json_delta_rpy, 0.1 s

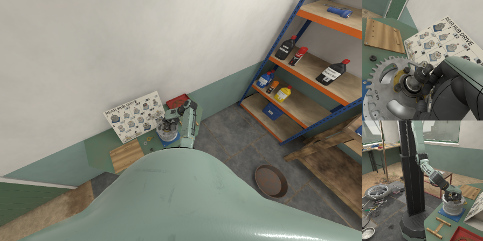R 607 50 140, 2 7 -100, 20 98 7, 5, tips 22 39 129, 24 74 131, 8 52 89, -13 48 80. Base. Head -3 58. Camera 99 -4 992, 53 -3 -85, -5 -100 0

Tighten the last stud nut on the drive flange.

{"arm": {"position": {"x": -0.5, "y": -0.5, "z": -0.1}, "rotation": {"roll": 0.0, "pitch": 0.0, "yaw": -0.2}, "grip": 0.00, "thumb": {"thumb_x": 0.0, "thumb_y": 2.0, "thumb_z": 0.0}, "index": {"index_x": 0.5, "index_y": -1.5, "index_z": 0.0}}}
